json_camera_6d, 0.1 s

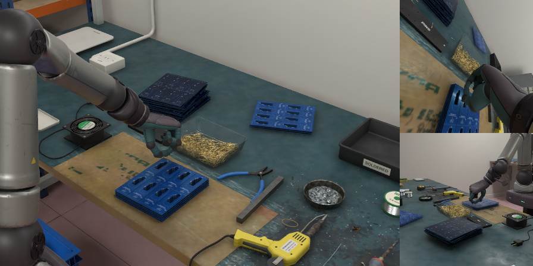R -76 58 1390, 25 92 30, 75 -38 55, 0, tips 17 40 107, 19 51 108, 7 45 63, -10 43 56, -22 41 51. Base. Camera 821, -1 -85 -53
{"arm": {"position": [-0.076, 0.058, 1.390], "rotation": [-0.619, -0.090, 0.781, 0.746, -0.380, 0.547], "gripper": 0.000, "thumb": [0.017, 0.040, 0.107], "index": [0.019, 0.051, 0.108], "middle": [0.007, 0.045, 0.063], "ring": [-0.010, 0.043, 0.056], "little": [-0.022, 0.041, 0.051]}, "base": [0.000, 0.000, 0.000]}

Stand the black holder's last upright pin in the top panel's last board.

{"arm": {"position": [-0.076, 0.060, 1.390], "rotation": [-0.619, -0.090, 0.781, 0.746, -0.381, 0.547], "gripper": 0.000, "thumb": [0.020, 0.056, 0.096], "index": [0.023, 0.036, 0.097], "middle": [0.007, 0.045, 0.063], "ring": [-0.010, 0.043, 0.056], "little": [-0.021, 0.041, 0.051]}, "base": [0.000, 0.000, 0.000]}
